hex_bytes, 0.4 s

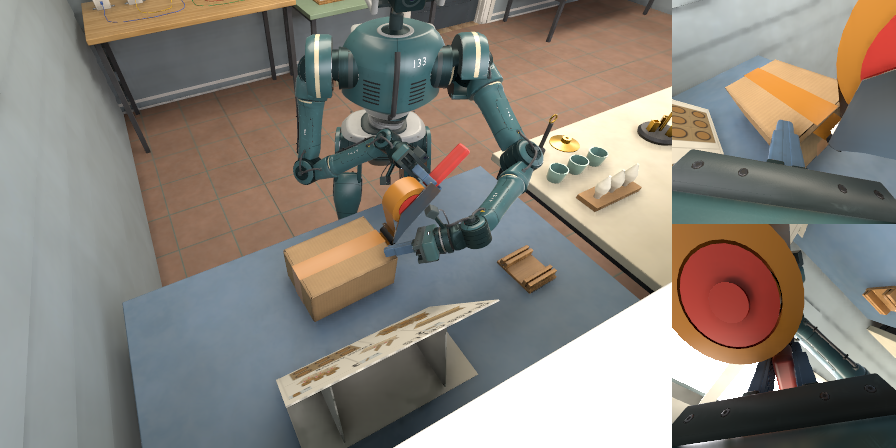R 228 653 715, 46 0 -89, 54 79 28, 23. L 116 760 592, -90 43 9, 28 40 87, 0. Base. Camera 891, -2 74 67, 100 2 0

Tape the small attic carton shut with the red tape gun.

7CD7EA7EA7D67DC6A5FFF79982B834800800800FEF800800800
